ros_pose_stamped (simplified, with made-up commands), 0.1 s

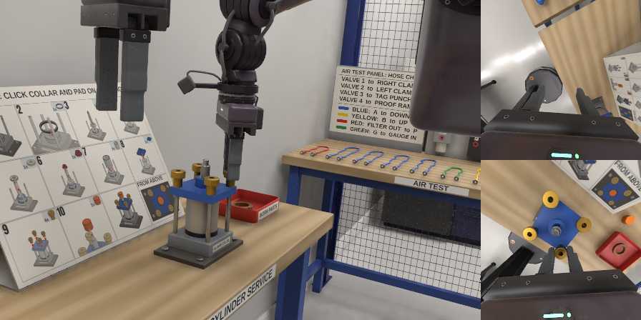R 449 -98 144, 0 0 -100, 66 -75 0, 24. L 378 277 292, 0 0 -100, 88 -48 0, 62. Base. Camera 27 678 358, 45 -87 -21, -88 -48 8
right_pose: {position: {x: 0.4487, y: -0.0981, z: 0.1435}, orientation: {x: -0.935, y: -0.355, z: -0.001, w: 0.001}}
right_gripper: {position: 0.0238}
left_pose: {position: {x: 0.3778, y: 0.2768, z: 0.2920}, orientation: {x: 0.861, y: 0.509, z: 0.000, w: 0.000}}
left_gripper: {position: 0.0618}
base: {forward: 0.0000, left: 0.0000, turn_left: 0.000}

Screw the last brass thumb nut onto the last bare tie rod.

right_pose: {position: {x: 0.4494, y: -0.0984, z: 0.1430}, orientation: {x: -0.936, y: -0.351, z: 0.000, w: 0.001}}
right_gripper: {position: 0.0398}
left_pose: {position: {x: 0.3783, y: 0.2765, z: 0.2919}, orientation: {x: 0.861, y: 0.509, z: 0.000, w: 0.000}}
